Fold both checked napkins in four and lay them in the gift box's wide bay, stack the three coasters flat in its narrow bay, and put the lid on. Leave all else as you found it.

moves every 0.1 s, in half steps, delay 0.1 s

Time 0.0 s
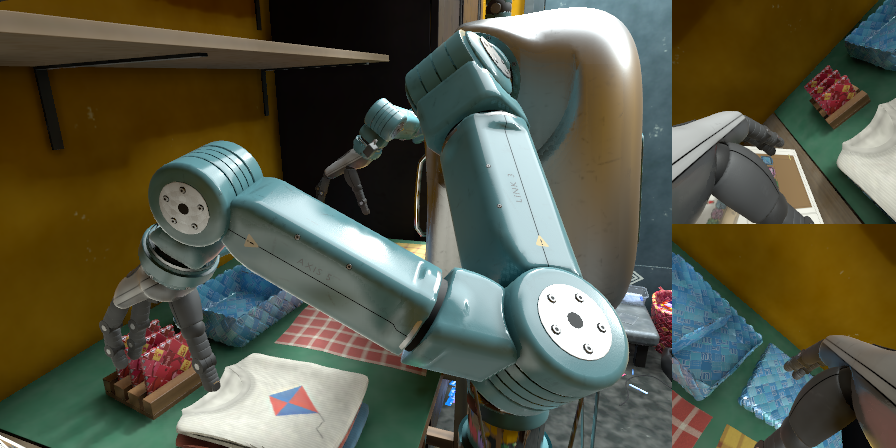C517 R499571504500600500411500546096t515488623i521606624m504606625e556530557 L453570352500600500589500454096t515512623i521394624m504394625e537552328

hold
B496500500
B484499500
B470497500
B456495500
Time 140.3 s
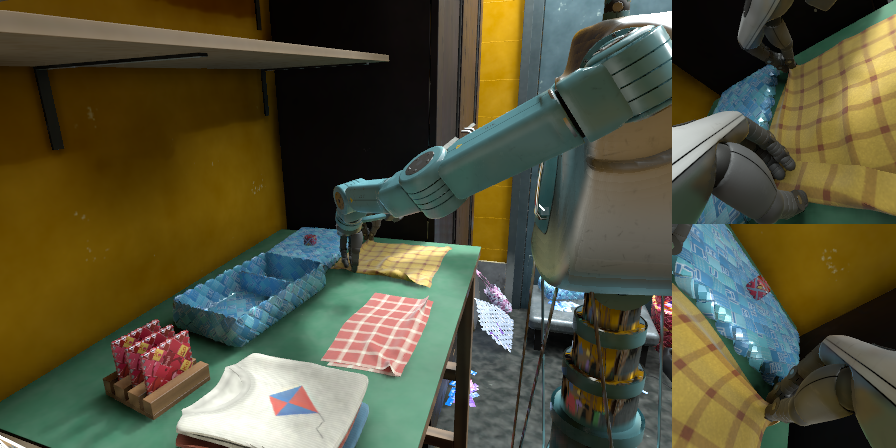C517 R517610567494594532413479545000t515540626i522551626m504548626e609552564 L504612519501600495522495403024t516473624i521434625m504434625e538543436

L496502488
L492504478
L488504472
L488504470
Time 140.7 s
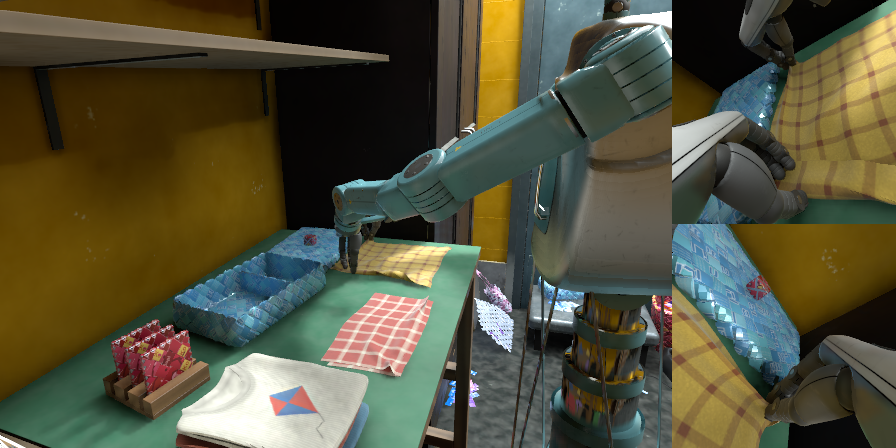C517 R517610567494594532413479545000t515540626i522551626m504548626e609552564 L502612515501600495522495403024t516473624i521433625m504434625e536545432

L488504468
L488504468
L490504468
L490504468i500501500
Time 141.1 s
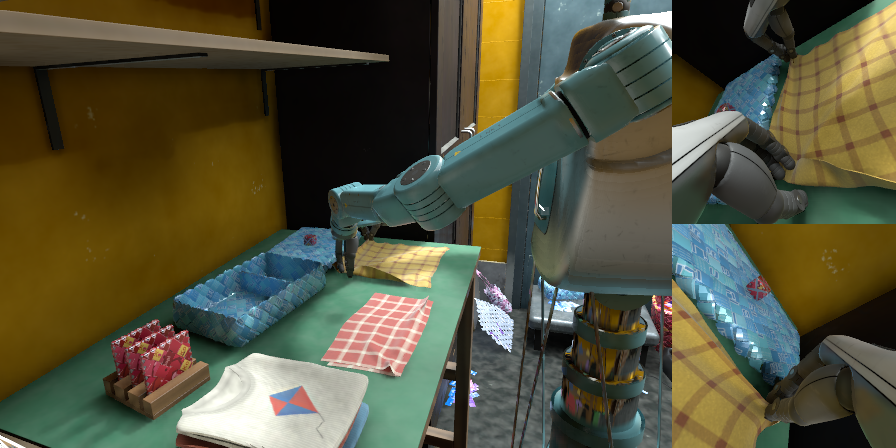C517 R517610567494594532413479545000t515540626i522551626m504548626e609552564 L500612509501600495522495403024t516473624i521433625m504434625e534546426

L490504468i500502500
L490500470
L496488472
L506474480
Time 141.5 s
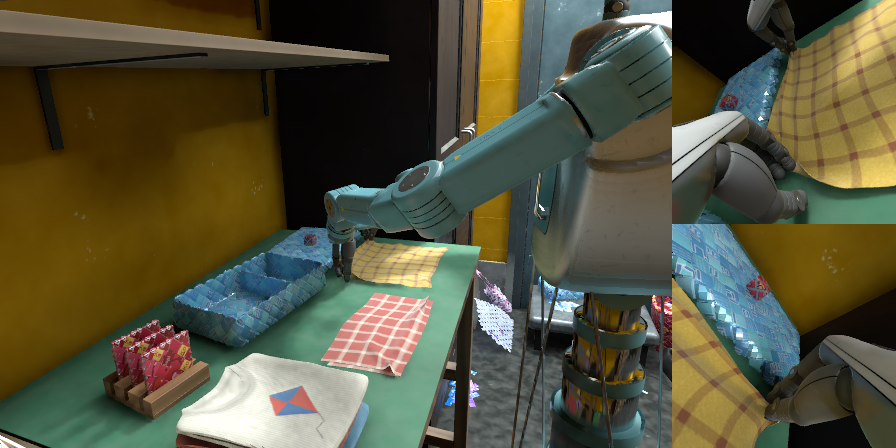C517 R517610567494594532413479545000t515540626i522551626m504548626e609552564 L499611503501600495522495403024t515473624i521434625m504434625e533547419

L524462490
L538456501i500499500
L544456505
L540462507
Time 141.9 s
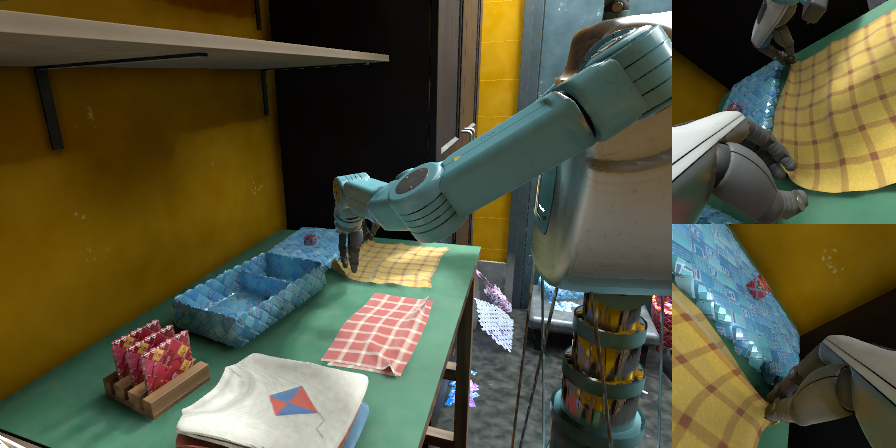C517 R517610567494594532413479545000t515540626i522551626m504548626e609552564 L505603502501600495522495403024t515473624i521434625m504434625e531546413

L524478504
Le494494498
L502500500
hold
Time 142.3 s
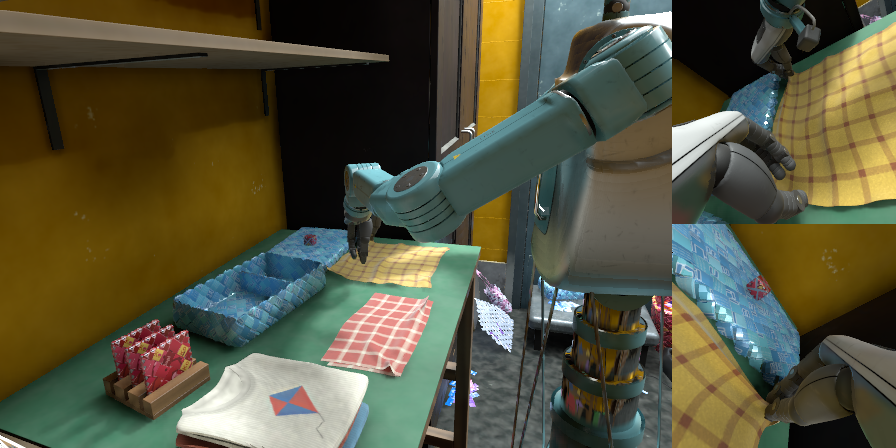C517 R517610567494594532413479545000t515540626i522551626m504548626e609553564 L509600503501600495523495403024t515473624i521434625m504434625e530545412

hold
Rm500496497
Rt500508497i499498499m500501499
Rt500497499i499508500m500511500
Rt500489498i499515500m500518500
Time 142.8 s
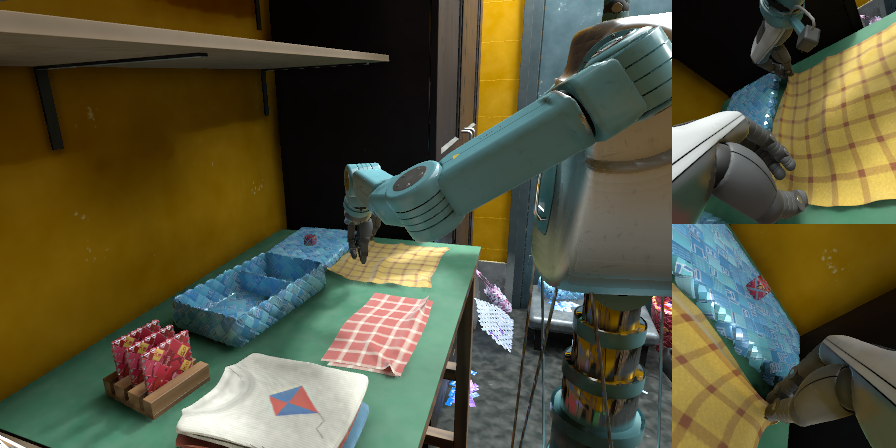C517 R517610567494594532413479545000t515539626i521552626m504550625e609553564 L509600503501600495522495403024t515473624i521434625m504434625e530545412

Rt500487499i500516500m500516500
Rt500489499i500511499m500510500
Rt500495500
hold
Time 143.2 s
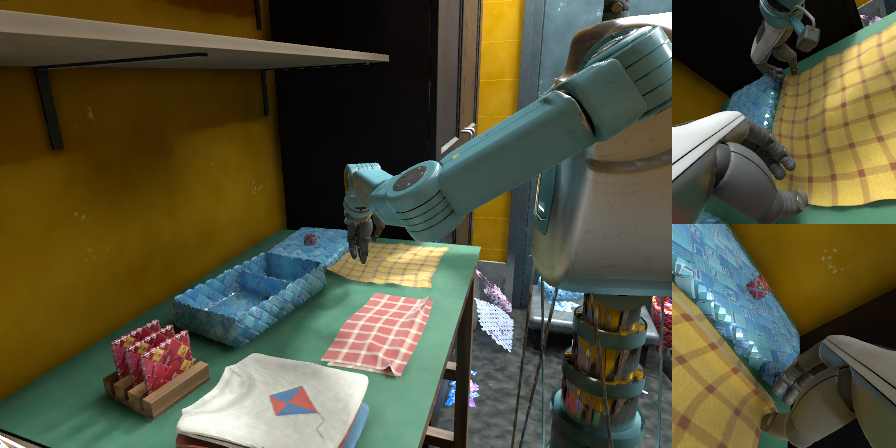C517 R517610567494594532413479545024t515527624i521567625m504566625e609553564 L509600503501600495522495403024t515473624i521434625m504434625e530545412

Ri500499500
hold
R500498500 L504500500500498500500
R504488504498500500500 L524502496502484500500
R510474506494498502500e512482520 L550504491502470502500
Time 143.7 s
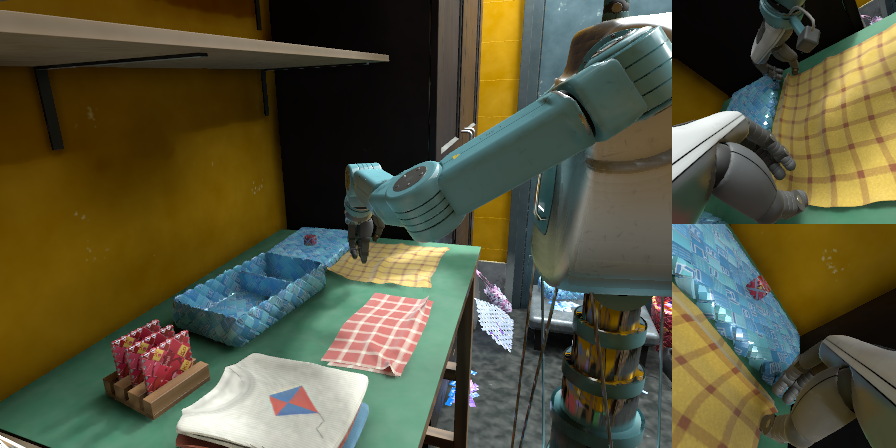C517 R517609567494595532413480545024t515527625i521566625m504567625e609552565 L511600503501600495527495404024t515473624i521434625m504434625e530546411

R518458500488498502500i500501500e524474532 L572506485502458502500
R528448492484496502500 L582506485502450502500
R552462477482490498500 L586506485504448502500
R577486463482486494500 L586504485504448502500
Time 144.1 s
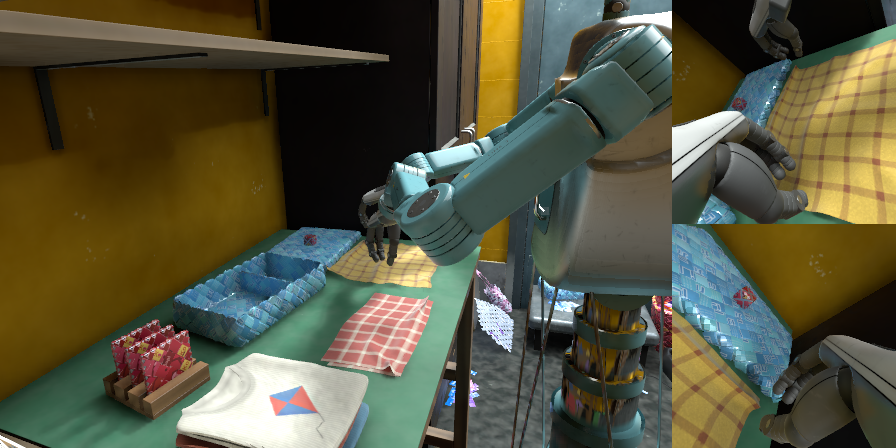C517 R523600565493597522411484543025t515527625i521567625m504567625e616547572 L527601500501600498557498418024t515473624i521434625m504434625e537555407

R593502455484484492500 L582512485504448502500
R597508453484484494500 L570520487502454502500
R599510451484484494500e572474527 L544536493500472502500
R599512449484484492500e568468525 L518548498500490502500
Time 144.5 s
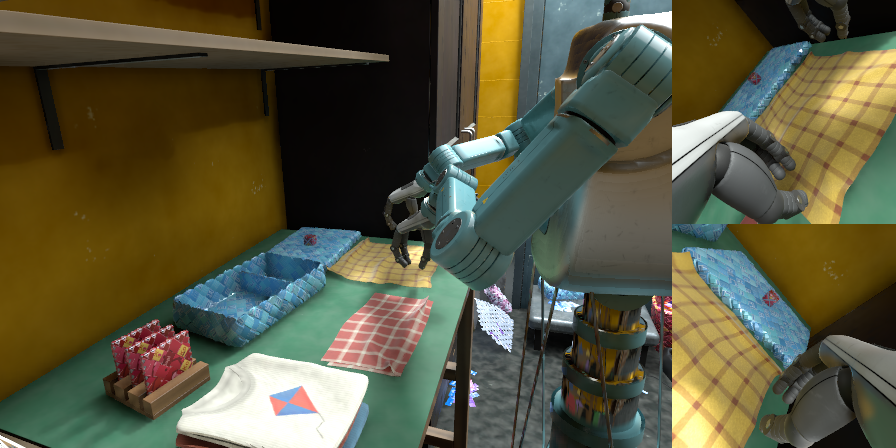C517 R544601555495599510406492534025t515527625i521567625m504567625e632543579 L541605497500600500580500439024t516473624i521434625m504434625e548565410

R593516453484484492500 L504546500
R581520459484484494500 L502534498
R552534473490490496500 L500518500
R524548486
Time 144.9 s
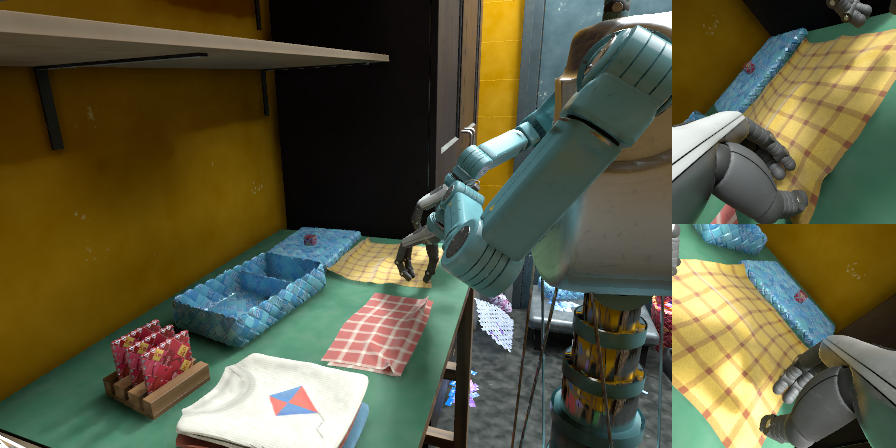C517 R560605547499600501403499525025t515527625i521567625m504567625e643539581 L542613497499600500580501440024t515473624i521434625m504434625e551567409

R506548496
R500536500
R500520502
hold
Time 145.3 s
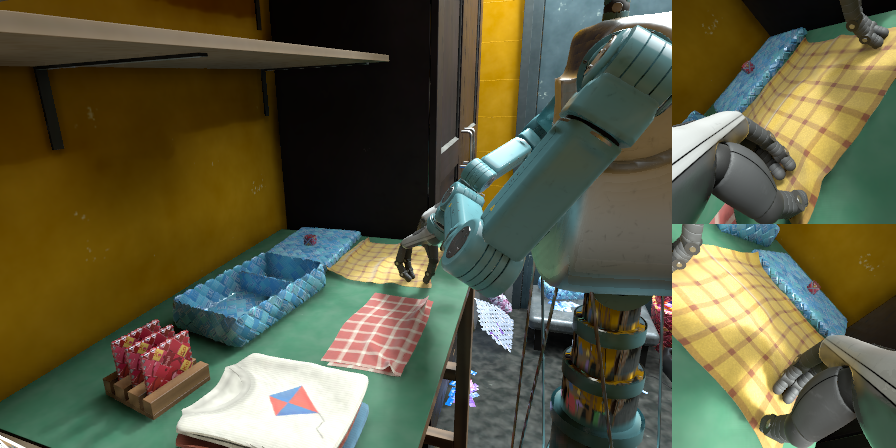C517 R561613546499600500403499524025t515527624i521567625m504567625e643542579 L542613497499600500580501440024t515473624i521434625m504434625e551567409

hold
R512506498t500501500 L510502494
R522504494 L520502488
R530504492 L526502486e504504490
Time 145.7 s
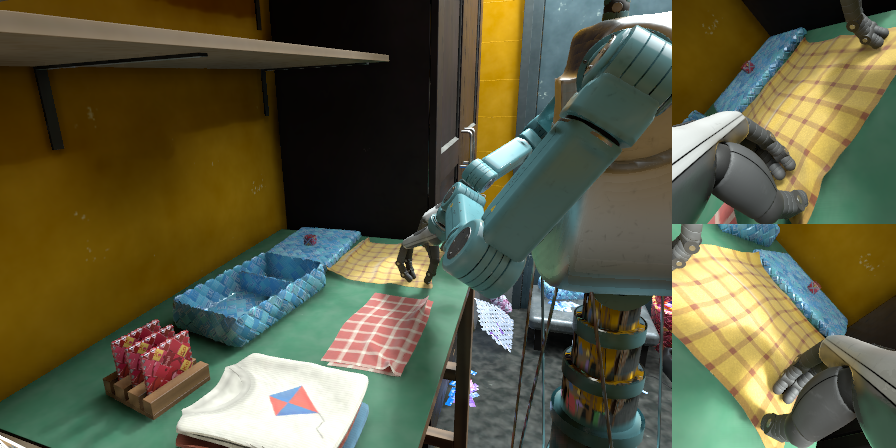C517 R563613545499600500403499524022t515529624i521567625m504567625e645542580 L543613496499600500580501440024t516473624i521434625m504434625e551567408

R532504492 L526502486e504502490
R530504494t500497501 L526502486e506504490
R530504492 L526502486
R530502492 L526500486
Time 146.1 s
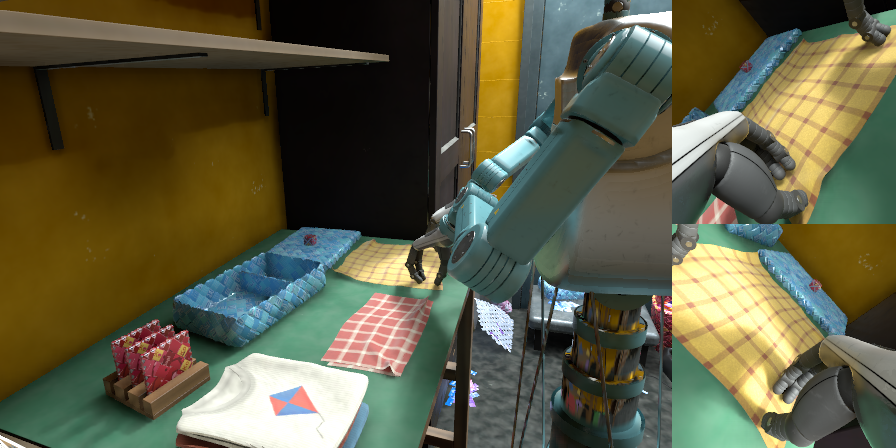C517 R569613544499600500403499524022t515530624i521567625m504567625e648540580 L549613494499600501580501440024t515473624i521433625m504434625e553568406

R528496494t500496501 L522496488
R518484496t500496500 L514482492
R506472498 L506470498
R500478500t500500499 L502476500
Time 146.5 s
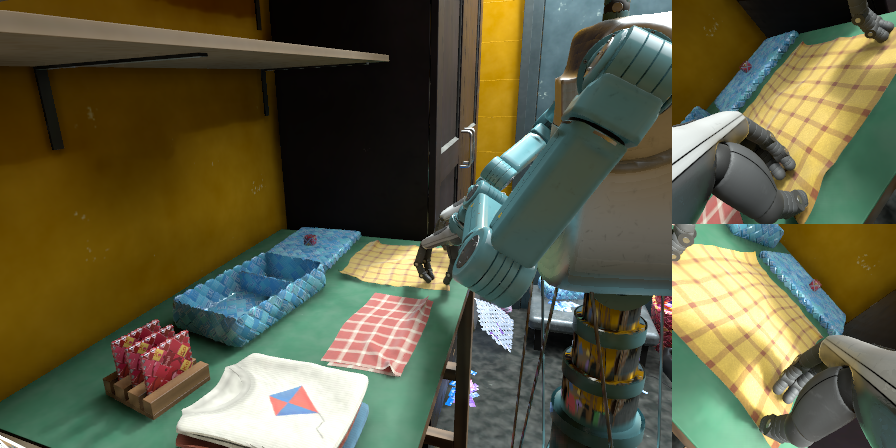C517 R573610543499600500403499525026t515526625i521567625m504567625e651537581 L552609492499600500580501440024t515473624i521434625m504434625e553569405

Rt500501500
hold
Rt500501500
R498496502t500497500i500503500m500503500 L496498502t500504500i500497500m500496500
R484486510500502500500t500492500i500509500m500509500 L480488510500494500500t500509500i500491500m500491500
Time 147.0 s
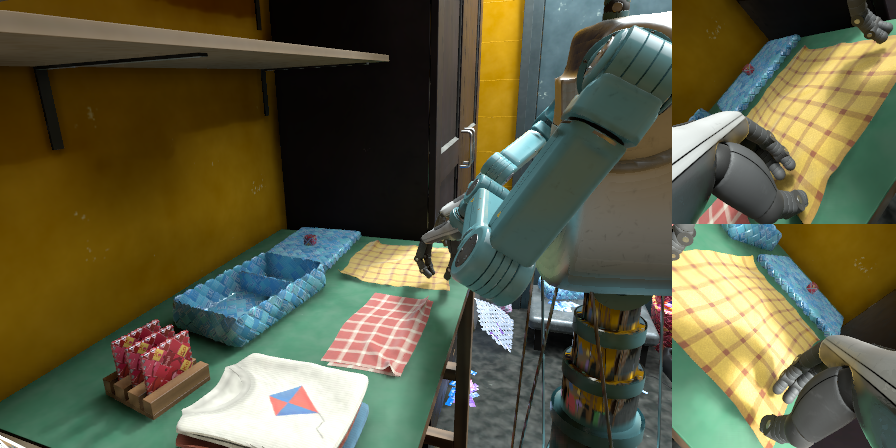C517 R573608543499600500403499524026t515526624i521567625m504567625e651536581 L552608492500600500580501440025t515473624i521433625m504433625e553568406

R466476520500506500500t500492500 L462476517500488500500
R448472527500510500500 L448472523500482500500
R440472531500512500500 L438472527500480500500e482482536
R434484533500512500500e454512499 L432484529500478500500e481482538
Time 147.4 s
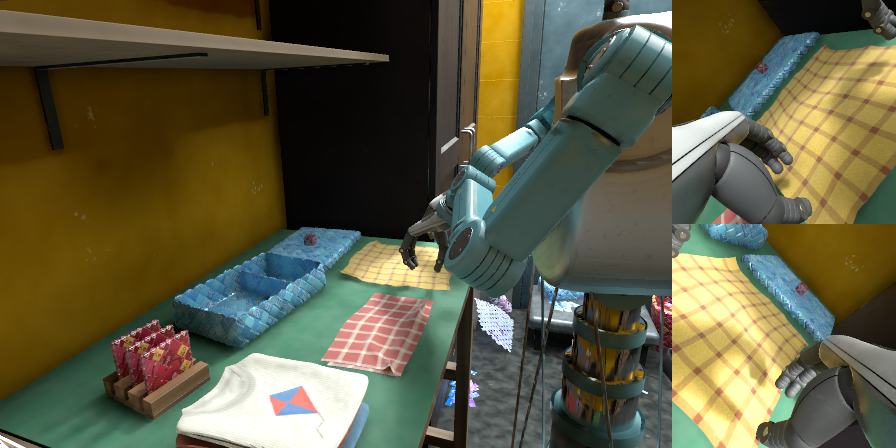C517 R563603548499600500405499531042t515519624i521575625m504575625e646537582 L542603496500600500586500449041t515481624i521425625m504425625e550566412

R432498533500510500500 L430498529500478500500e488484536
R440506529500510500500 L440506525500482500500
R454506521500508500500 L452506521500486500500
R474504512 L474504512
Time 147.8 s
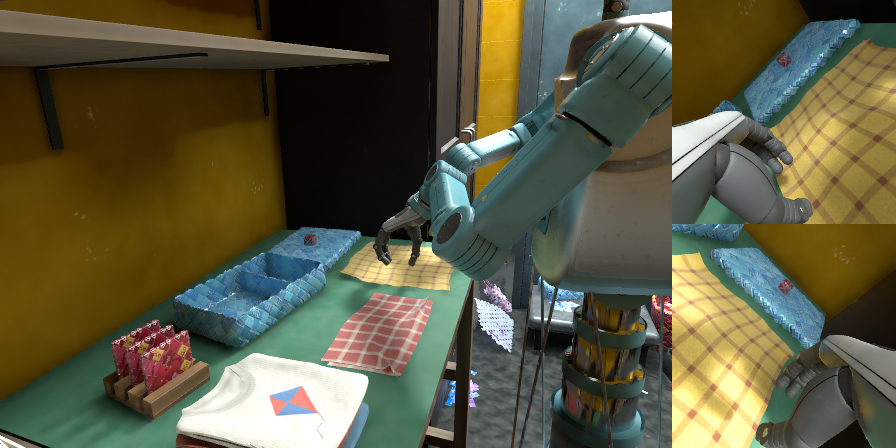C517 R550603554500600500407500537042t515519624i521576625m504576625e637541580 L529603502500600500592499462042t515481624i521425625m504425625e549563419

hold
L500500500502500502500
hold
hold
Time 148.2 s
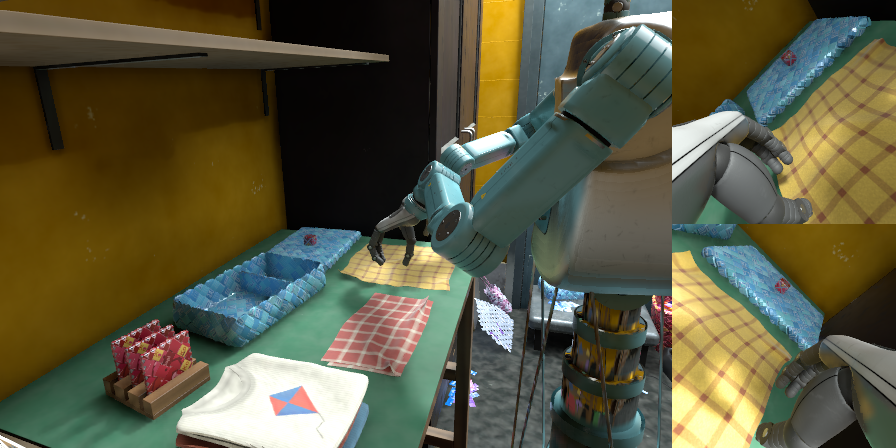C517 R549603555500600500407500537042t515519624i521576625m504576625e636541580 L528603502500600500593500462042t515481624i521425625m504425625e549563419

R490516492500498500500 L494516492500498500500
R480530484500496500500 L488530486500496500500
R478536484500496500500 L488536486500494500500
R484532488500496500500 L492532492
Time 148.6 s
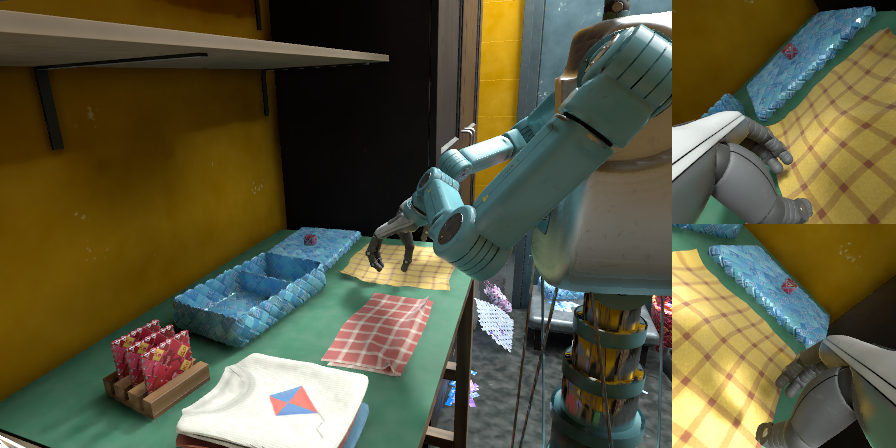C517 R546608552500600500407500536042t515519624i521576625m504576625e633545578 L526608500500600500594500465042t515481624i521425625m504425625e550564417

R494530494 L496530496
R498528498 L500526498
R500518500 L500518498
R502508500
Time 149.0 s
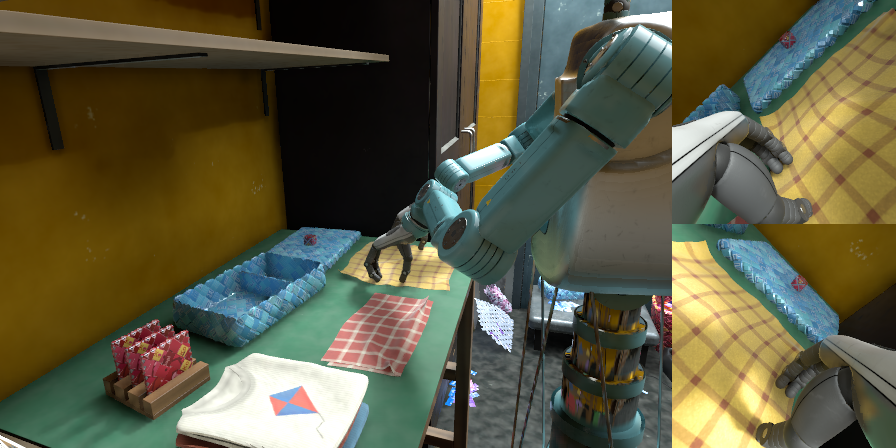C517 R545613551499600500406499534042t514518624i521576625m504575625e632547576 L526613499499600501594501465042t515481624i521425625m504425625e551565417

hold
hold
Rt501505500i500496500m500495500 Lt500496500i500505500m500504500
hold
Ri500496500 Lm500504500
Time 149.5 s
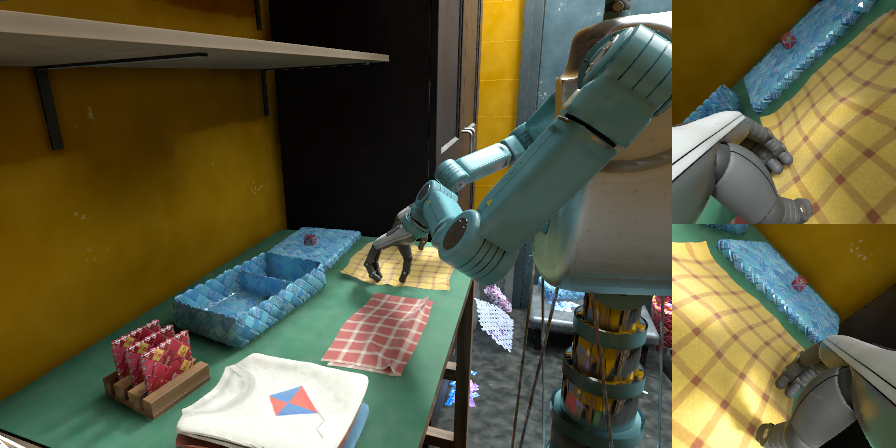C517 R545613551500600500406500534038t514519624i521573625m504572625e632547576 L526613499499600501594501465038t515480624i521428625m504428625e551565417

Rt501505500i500496500m500496500 Lt500496500i500505500m500504500
Ri500496500m500496500 Li500505500m500504500
Rt501505500i500496500m500496500 Lt500496500m500504500
Rt501505500i500496500m500496500 Lt500496500i500505500m500504500
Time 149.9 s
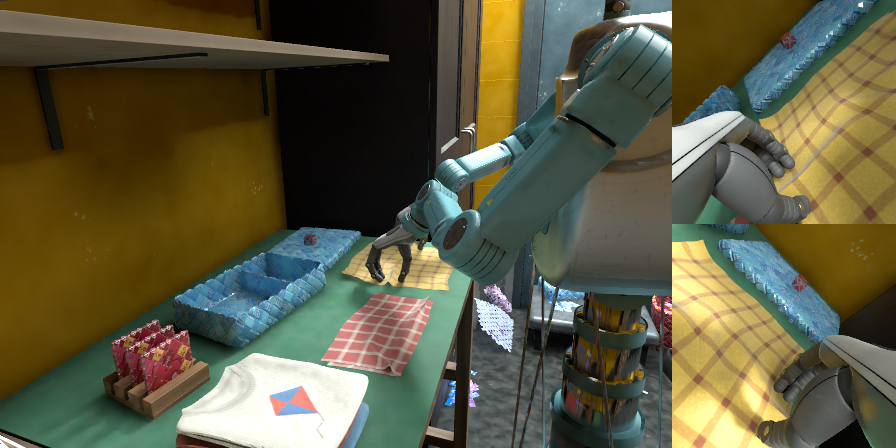C517 R545613551500600500406500534032t514521624i521568625m504567625e632547576 L526613499499600501594501465031t515478624i521432625m504432625e551565417

Rt501505500i500496500m500496500 Lt500496500i500505500m500504500
Rt501506500i500496500m500496500 L500508500t500496500i500505500m500504500
Rt501506500i500496500m500496500 Lt500495500i500505500m500504500
Rt501506500i500496500m500496500 Li500505500m500504500
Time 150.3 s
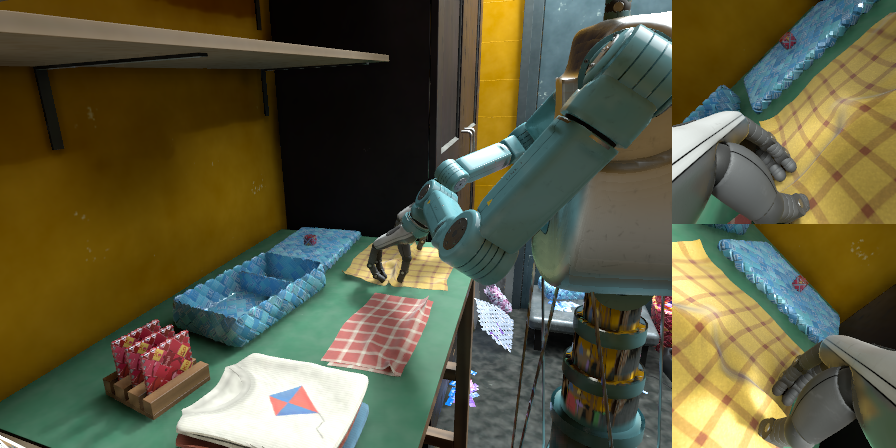C517 R545613551500600500406500534024t515524625i521564625m504563625e632547576 L526613500499600501594501465024t515476624i521437625m504437625e551565417

Rt500507499i500496500m500496500 Lt500495500i500505500m500504500
Ri500495500m500496500 Lt500494500i500505500m500504500
Rt500507500i500495500m500496500 Lt500494500i500506500m500504500
Ri500495500m500496500 Lt501493500i500506500m500504501
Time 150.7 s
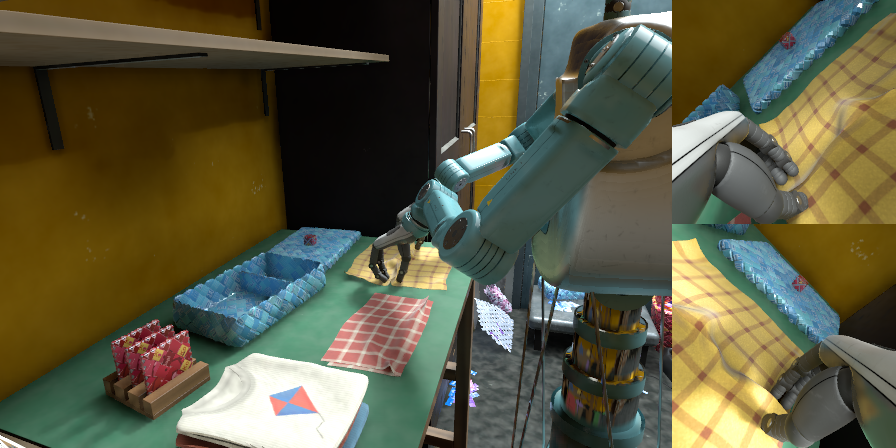C517 R545613551499600500406500534013t515530624i521558625m504558625e632547576 L526612500500600501594500465016t514473625i521443626m504442625e551565417

Rt501504500i500495500m500496500 Lt501492499i500506499m500505500
Rt501506500i500495500m500495500 Lt501491499i500506499m500505500
Rt501506500i500495500m500495500 Lt501491499i500505499m500506500
Rt501507499i500494499m500495500 Li500504500m500505500
